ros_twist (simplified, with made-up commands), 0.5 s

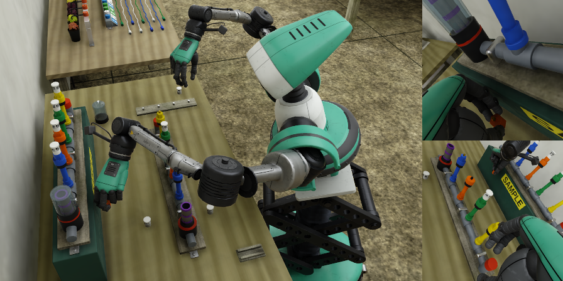R 456 -145 234, -1 5 -100, 49 87 4, 36, tips 15 21 125, 24 72 125, 6 72 125, -10 40 66, -22 39 60. L 636 310 117, 12 7 -99, -17 -98 -9, 12, tips 15 -33 124, 24 -60 126, 6 -59 125, -9 -41 58, -21 -40 52. Base. Camera 285 1020 1001, 6 -74 -67, -100 -7 -1

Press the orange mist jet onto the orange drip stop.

right_twist: {linear: {x: 0.000, y: 0.000, z: 0.000}, angular: {x: 0.00, y: 0.00, z: 0.00}}
right_gripper: {position: 0.037}
right_thumb: {thumb_x: 0.000, thumb_y: 0.000, thumb_z: 0.000}
right_index: {index_x: 0.000, index_y: 0.000, index_z: 0.000}
right_middle: {middle_x: 0.000, middle_y: 0.000, middle_z: 0.000}
right_ring: {ring_x: 0.000, ring_y: 0.000, ring_z: 0.000}
right_little: {little_x: 0.000, little_y: 0.000, little_z: 0.000}
left_twist: {linear: {x: -0.078, y: -0.088, z: 0.074}, angular: {x: 0.04, y: 0.01, z: -0.60}}
left_gripper: {position: 0.000}
left_thumb: {thumb_x: 0.001, thumb_y: -0.006, thumb_z: -0.003}
left_index: {index_x: -0.001, index_y: 0.005, index_z: -0.002}
left_middle: {middle_x: 0.000, middle_y: 0.003, middle_z: -0.001}
left_ring: {ring_x: -0.001, ring_y: -0.003, ring_z: -0.002}
left_little: {little_x: -0.001, little_y: -0.002, little_z: -0.001}
cmd_vel: {linear: {x: 0.000, y: 0.000}, angular: {z: 0.000}}
